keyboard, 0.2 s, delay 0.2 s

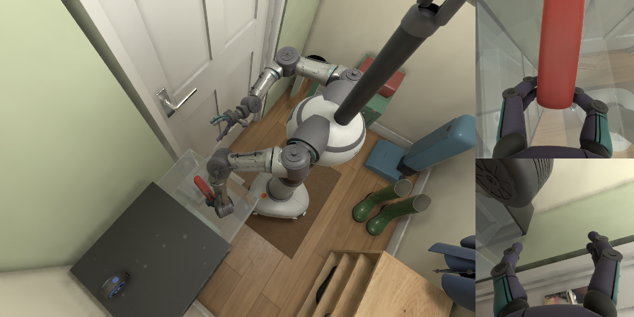R -67 673 381, -73 -5 -69, -11 -97 19, 76, tips 0 -44 96, 8 43 97, -8 43 97. L -111 1021 220, -39 81 43, 75 1 66, 22, tips 0 17 95, 8 -16 96, -8 -16 96. Camera 1708, 1 92 38, 100 -1 0

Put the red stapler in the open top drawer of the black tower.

L> r1 z6 thumb 0 3 0 index 0 -4 0 middle 0 -4 0
